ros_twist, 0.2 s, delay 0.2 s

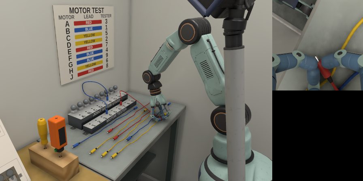R 303 -113 4, -34 2 -94, 94 -3 -34, 6, tips 0 -9 129, 11 8 132, -10 -1 128. Base. Camera -106 853 587, 48 -79 -37, -85 -53 3

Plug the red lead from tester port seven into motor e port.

twist: {linear: {x: 0.000, y: 0.000, z: 0.081}, angular: {x: 0.00, y: 0.00, z: 0.00}}
gripper: {position: 0.000}
thumb: {thumb_x: 0.000, thumb_y: -0.027, thumb_z: 0.026}
index: {index_x: 0.035, index_y: 0.021, index_z: 0.047}
middle: {middle_x: -0.035, middle_y: 0.020, middle_z: 0.038}
cmd_vel: {linear: {x: 0.000, y: 0.000}, angular: {z: 0.00}}
